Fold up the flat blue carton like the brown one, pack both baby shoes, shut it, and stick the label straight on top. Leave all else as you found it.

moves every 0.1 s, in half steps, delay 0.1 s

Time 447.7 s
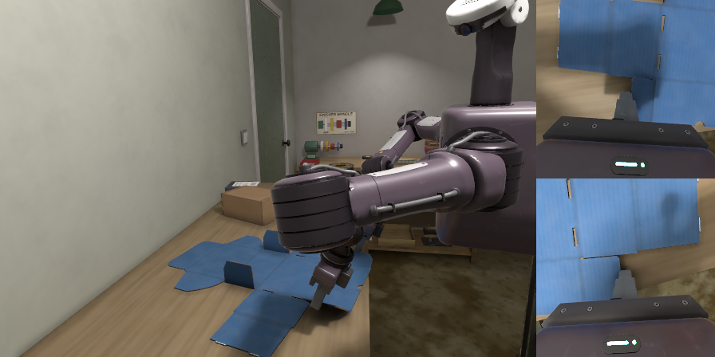C514 R564632512470594517547499588000e626536556 L520620430471594519547496588000e511536353

L551500585534502480500
R500498496 L540508572534500482500
R497498494 L535522563534500482500
R499494492 L530530553533500484500
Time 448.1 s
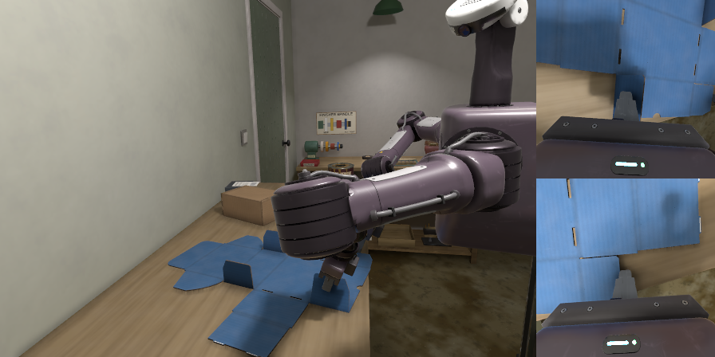C514 R563632511470594516547501588000e625536556 L530622447484589542544468584000e512542351

R499478488 L521532532521500490500
R494460485 L512528515
R490452477 L507520507
R484454465498500500500 L504516502
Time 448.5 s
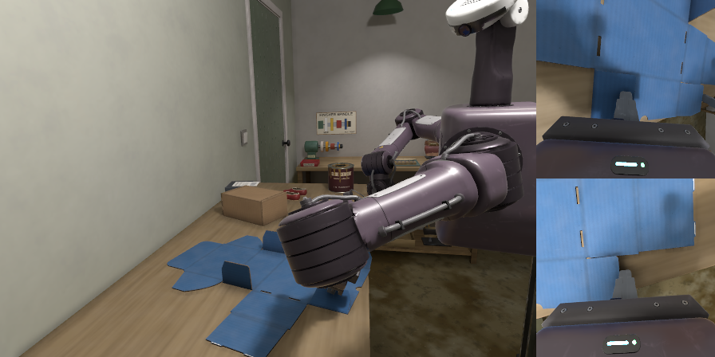C514 R562625508469594516547501588000e621533555 L533628452488586550543459581000e513548349

R472466445487500507500 L502510500
R462480426473498515500e492498499
R459502416465498516500
R460508428466500518500
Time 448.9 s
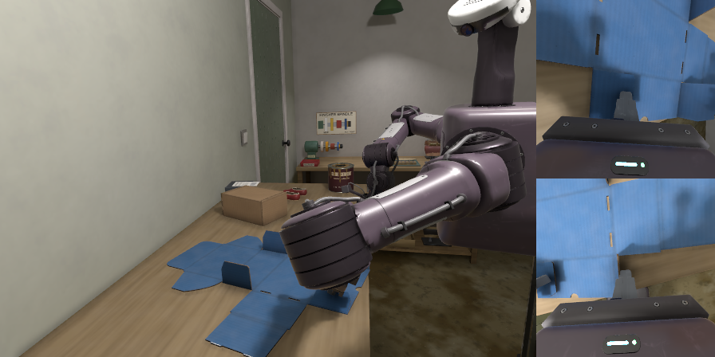C514 R555620494462592501546519587000e618533555 L533629453488585551543458580000e513548349

R469520437466500518500
R474532446470498517500 L502508498
R484532465481498510500
R492528483
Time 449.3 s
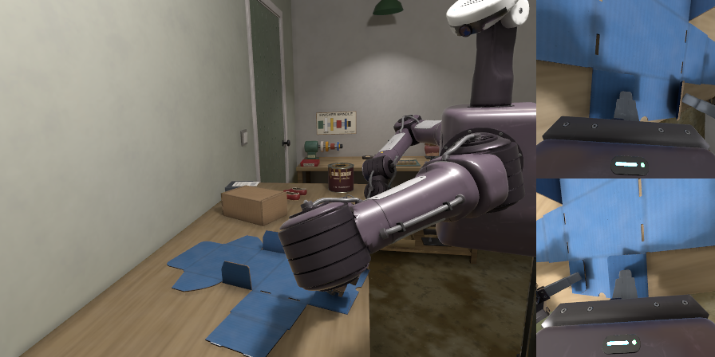C514 R549625484452586483543540581000e622540555 L533629453488585551543458580000e514548349

R497524490
L502504496e496494502
R505480506 L497480490
R510450515 L492452483
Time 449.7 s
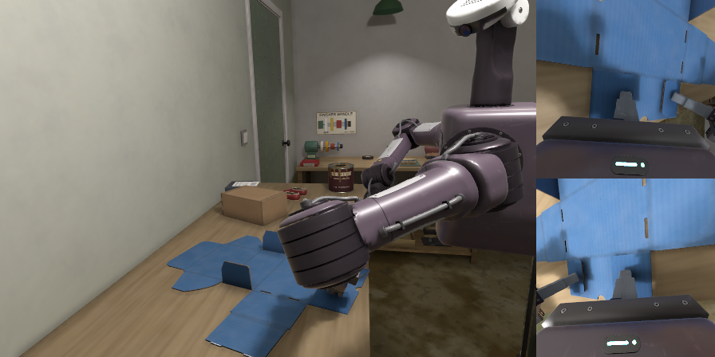C514 R548627483452586482543541580000e622542555 L532627452488585551543458580000e514547348

R517436524506502497500 L489436471494500505500
R524434536513500495500e518456502 L486434459487500507500
R528434555521500490500e516448498 L472432449479500510500
R527436567523500488500 L462436446475500513500
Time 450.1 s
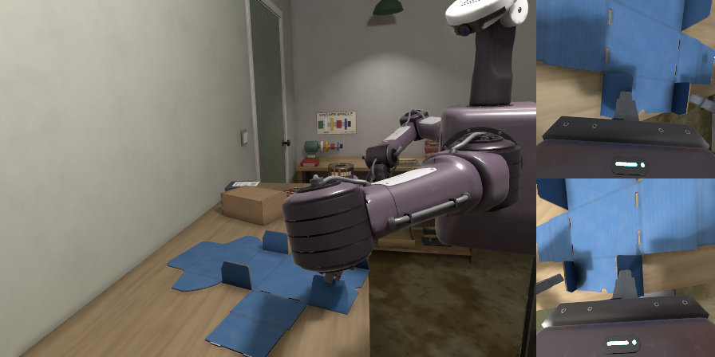C514 R553613491455589489544532584000e628533556 L528613444484589543545468583000e515538345

R517460548515502490500 L474460465483500508500
L491486487
hold
R502500500502500500500
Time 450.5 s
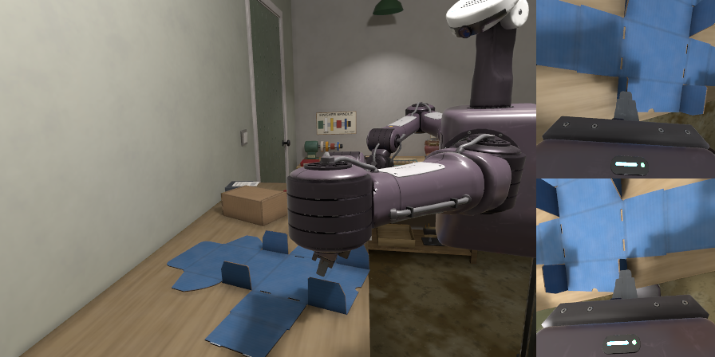C514 R555608498459591495546525585000e630530556 L524608439481591536546475585000e515534345

hold
hold
R504500496493522495540 L493500527499478488540e477488547
R503500492487546489540 L480502556499456474540e462486580
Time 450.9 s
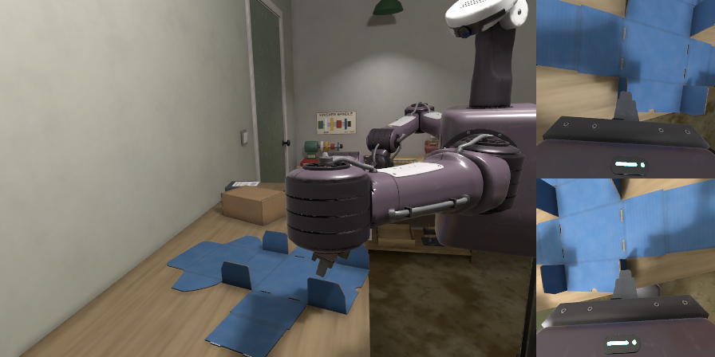C514 R555608498459591496548525584000e630529556 L524608440481591536543475587000e515534345

R499502494484554486540 L471504569501450468540
R499502494484556486540 L471504567501450468540
R503500492486556485540 L475502565501450468540
R507498489487554487540 L480498562501450470540
